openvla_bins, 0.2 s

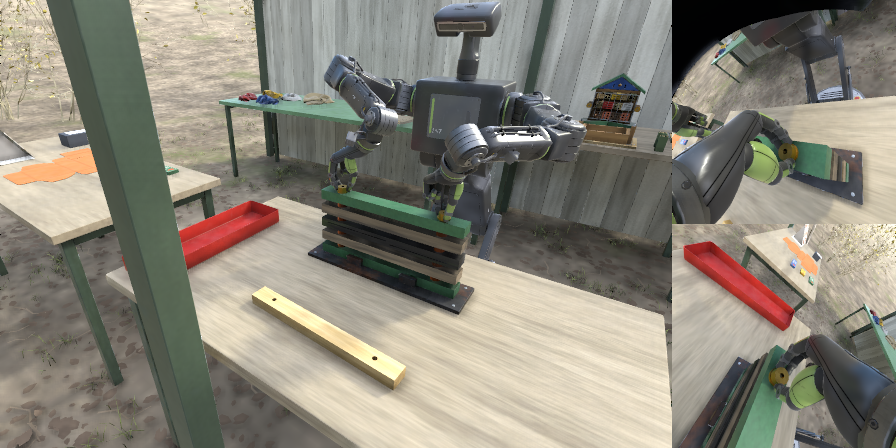R 21 -106 1067, 0 88 47, -79 -29 55, 18, tips 12 31 123, 23 64 124, 5 63 125, -10 40 64, -21 39 57. L 262 -26 908, 0 89 46, 4 46 -89, 19, tips 14 -31 123, 24 -65 125, 5 -65 125, -10 -40 64, -21 -39 58. Base. Camera 1399, 0 -89 -45

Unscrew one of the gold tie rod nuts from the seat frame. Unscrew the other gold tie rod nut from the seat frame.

128 128 128 129 121 125 7 128 129 127 128 126 127 128 126 127 128 128 126 128 128 127 128 128 128 129 124 126 7 128 126 128 128 130 127 128 130 126 128 128 127 129 128 127 128 128 128
